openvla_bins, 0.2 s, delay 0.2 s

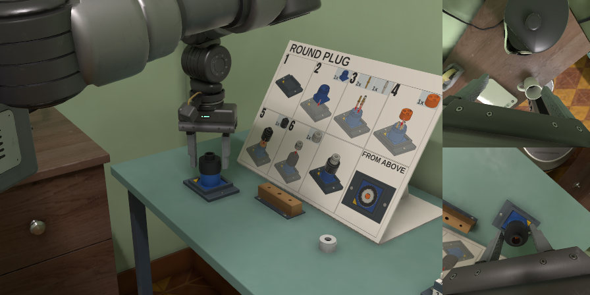R -24 29 1069, 2 92 39, -99 -4 16, 55. L -645 -222 1143, 2 92 39, 91 15 -39, 110. Base. Camera 502, -2 -92 -39

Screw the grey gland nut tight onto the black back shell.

128 119 124 128 128 128 127 128 128 128 128 128 128 255 128 128 128
